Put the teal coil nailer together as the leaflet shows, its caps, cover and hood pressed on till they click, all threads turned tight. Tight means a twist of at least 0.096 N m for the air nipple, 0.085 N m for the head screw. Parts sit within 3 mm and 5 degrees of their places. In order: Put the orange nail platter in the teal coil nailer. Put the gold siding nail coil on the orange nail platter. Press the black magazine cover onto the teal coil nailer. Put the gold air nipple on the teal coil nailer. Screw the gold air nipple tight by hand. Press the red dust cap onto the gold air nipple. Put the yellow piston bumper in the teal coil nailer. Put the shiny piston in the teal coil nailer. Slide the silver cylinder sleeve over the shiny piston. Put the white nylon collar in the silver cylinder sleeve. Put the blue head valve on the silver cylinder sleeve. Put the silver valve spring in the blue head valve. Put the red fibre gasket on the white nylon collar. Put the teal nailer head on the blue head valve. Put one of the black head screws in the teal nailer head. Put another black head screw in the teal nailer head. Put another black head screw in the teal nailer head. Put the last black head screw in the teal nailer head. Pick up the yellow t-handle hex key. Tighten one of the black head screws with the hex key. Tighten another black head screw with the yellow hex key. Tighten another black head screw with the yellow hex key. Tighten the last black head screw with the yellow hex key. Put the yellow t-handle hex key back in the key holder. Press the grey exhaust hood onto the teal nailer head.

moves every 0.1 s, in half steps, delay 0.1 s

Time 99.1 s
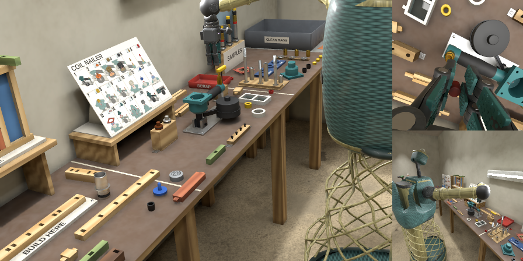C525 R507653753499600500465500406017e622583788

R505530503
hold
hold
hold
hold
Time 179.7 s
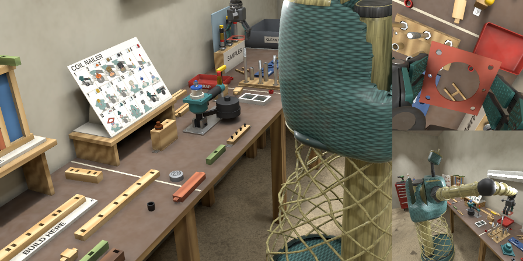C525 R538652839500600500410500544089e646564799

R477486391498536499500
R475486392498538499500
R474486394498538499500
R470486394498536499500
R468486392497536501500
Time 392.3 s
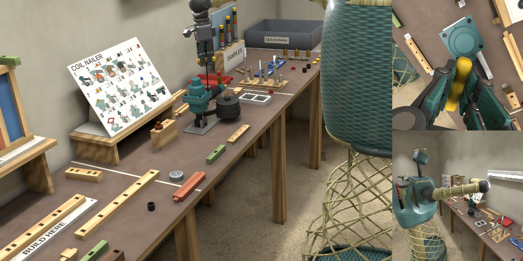C525 R496641716501600500483500599017e596575782

R498502499502606501500
R498502499500604500500
R500502500502606501500
R500502500502606501500e504490498
R500502500502604501500
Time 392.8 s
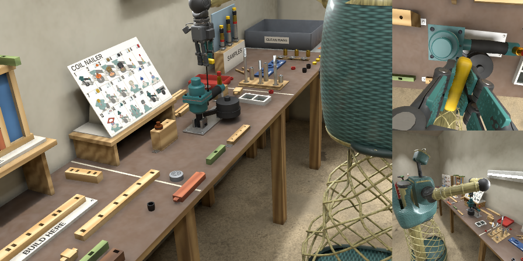C525 R496641716500600500573500569017e596571781

R498502499502604501500
R498502499502606501500e499488497
R498502499500606500500
R498502499500606500500
R498502499500598500500e499486494
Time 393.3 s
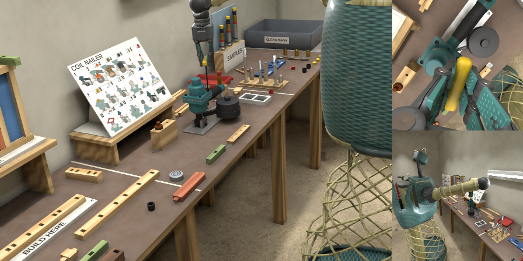C525 R496641716500600500598500478017e596568780

R498502499503562499500
hold
R500502500500504500500
hold
hold
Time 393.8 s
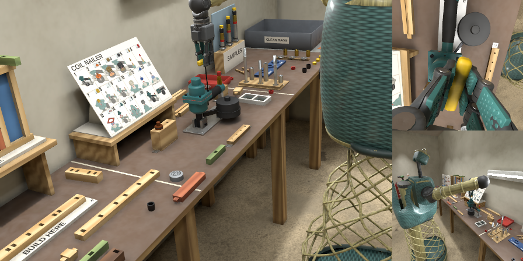C525 R496641716500600500577500436017e596566780

R498494499502494501500
R498488499502484501500
R500488500500450500500
R501494498500416500500e501514506
R500498500500400500500
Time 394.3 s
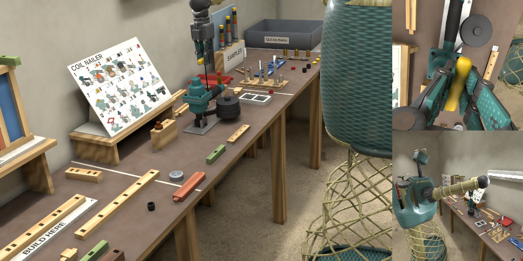C525 R496640716500600500586500450017e597566780

R500500500500396500500
R500498500500396500500e501516506
R501498498500396500500
R500500500499396502500
R498498499499396502500e501518506
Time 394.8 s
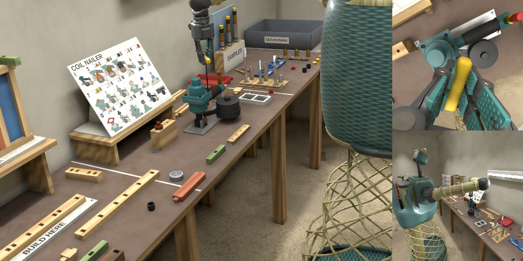C525 R496639716500600500591500541017e596570781

R500500500500396500500
R500500500500396500500
R498500499500394500500
R499500497500396500500e498514503
R499498497499396502500
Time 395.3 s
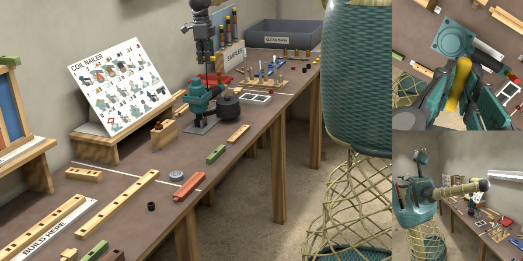C525 R496639716500600500517500598017e596573782

R498500499499396502500
R498500499500394500500e498516503
R499498497500396500500
R499500497500396500500
R498498499502396501500
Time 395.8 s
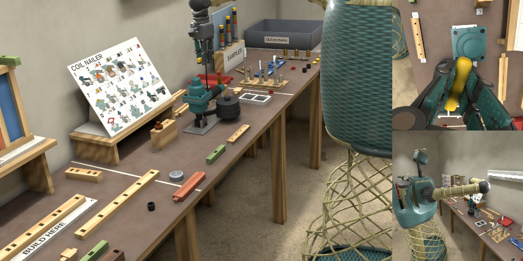C525 R496640716500600500429500570017e596577783

R498498499502396501500
R499500497500396500500e502514504
R501500498498396499500
R501500498500396500500
R501498498500396500500e501510503
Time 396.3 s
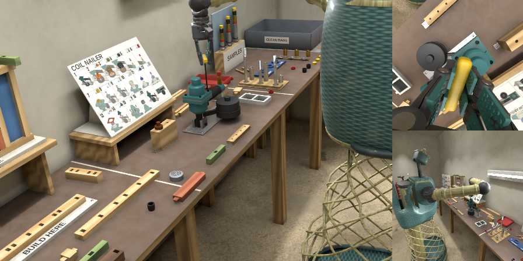C525 R496640716500600500402500481017e595580783

R502500497500396500500
R501500498500394500500
R500500500500396500500e501510503
R500498500500398500500
R501498498500426500500
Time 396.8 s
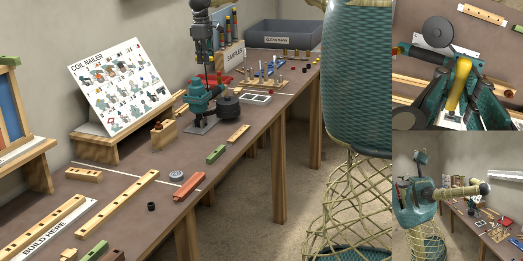C525 R496640716500600500460500408017e595582783

R501498498500468500500
hold
R500500500500500500500
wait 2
R499502497
R499506497
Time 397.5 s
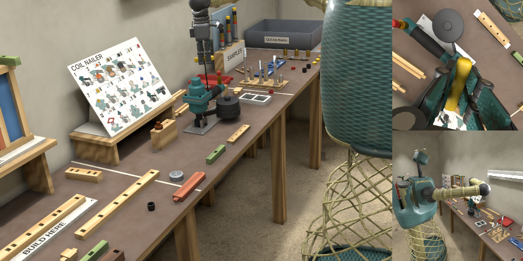C525 R496640716500600500493500400017e595583783

R500510500
R500508500500508500500
R498504499502522501500e497508501
R499502497502530501500
R498502499500534500500
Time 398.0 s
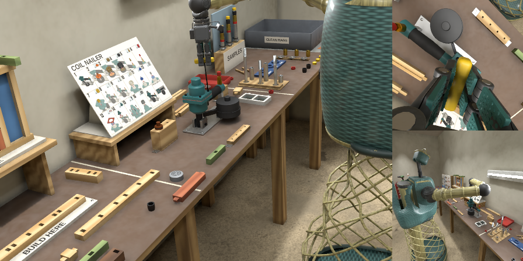C525 R496641716500600500485500401017e595584783

R498504499499554502500
R498504499500580500500
R498504499502596501500
R498504499502602501500e504494501
R498504499499602502500
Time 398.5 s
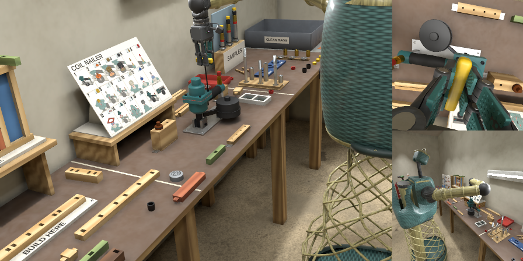C525 R496641716501600500433501426017e595582783

R498504499499602502500
R498504499501602503500e500498500
R498504499502604501500
R498504499499602502500
R498504499499602502500
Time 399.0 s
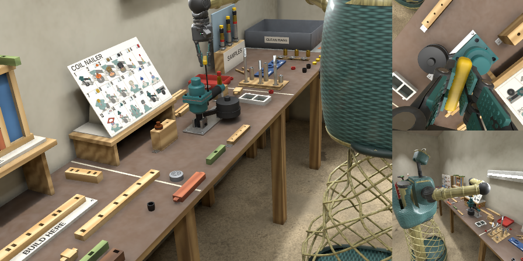C525 R496641716501600501401501511017e595580783

R501504498501602503500e503496499
R499504497501602503500
R498504499501602503500
R498504499499602502500
R498504499499602502500e504496501
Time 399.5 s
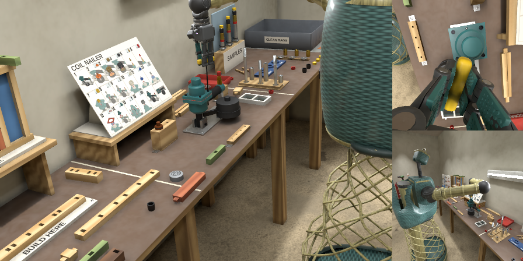C525 R496641716501600500451500587017e595577782

R498504499501602503500
R498504499501602503500
R498504499501602503500
R498504499502604501500e503492499
R498504499502602501500
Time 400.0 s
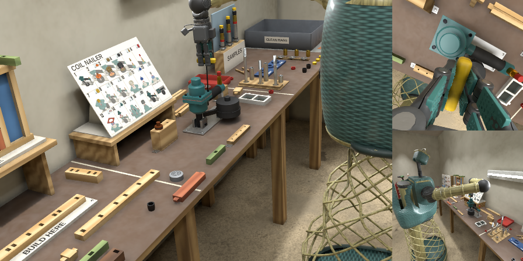C525 R496641716500600500541500591017e596574782

R500504500501602503500
R500504500501602503500
R498504499502602501500e501492498
R498504499500602500500
R498504499500574500500
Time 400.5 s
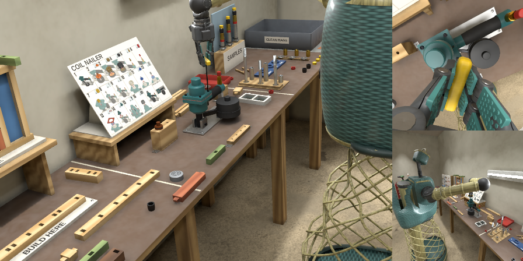C525 R496641716500600500598500520017e596571781

hold
R498504499500508500500
hold
hold
R500504500502526501500
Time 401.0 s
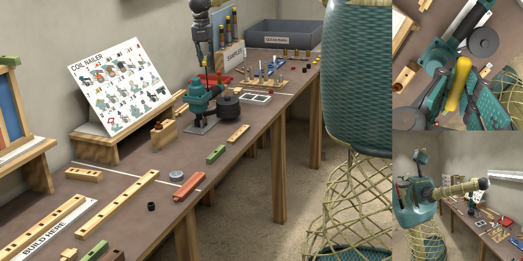C525 R496641716500600500599500488017e596570781

R498504499502556501500
R498504499500552500500e500500500
R498504499500526500500
hold
hold
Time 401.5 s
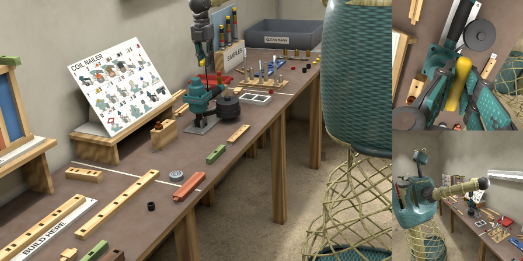C525 R496641716500600500592500460017e596569781

R499504497502496501500
R498502499502490501500
R498494499500488500500
R498486499500488500500
R500480500500490500500
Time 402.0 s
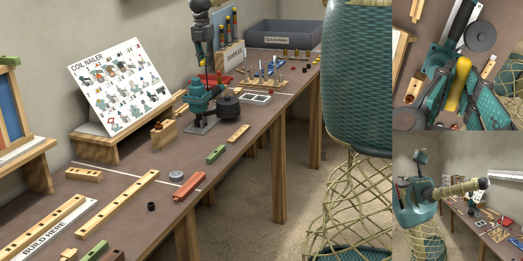C525 R496641716500600500594500465017e596569780

R501482503502494501500
R499482523
R498482549500500500500
R497490580497502501500
R498502600499504502500
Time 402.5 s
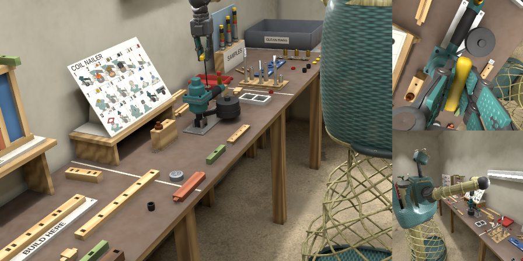C525 R496636721500600501595500470017e599568781

R500508608500506500500e544526520
R503510608500506500500e543528519
R507510608500506500500e544524517
R511508606502506501500e545520515
R517510605502508501500
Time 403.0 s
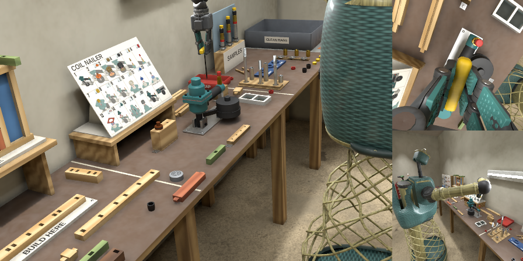C525 R496638749500600498594500465017e611574786

R521510605502508501500
R526510606500506500500
R529508604500506500500
R533510601500508500500
R538514598502508501500
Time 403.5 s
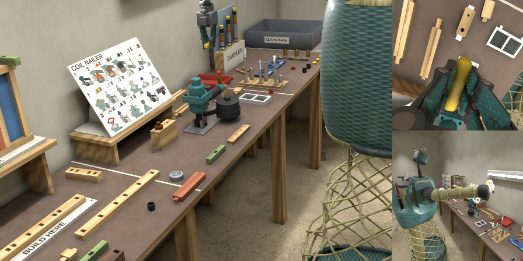C525 R503641778499600498591500459017e623579789

R540530591502508501500e542528509
R539548582500508500500e538534508
R532572564500506500500
R522584543502506501500
R511576519
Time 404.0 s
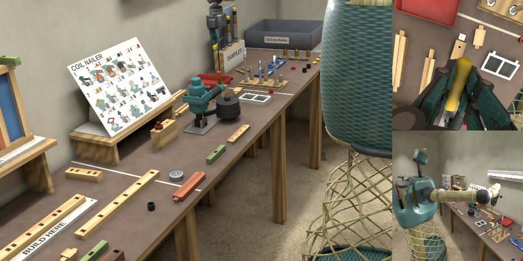C525 R513652802499600497588500453017e633586792

R504556505
R499530497
R501508496500500500500
hold
hold
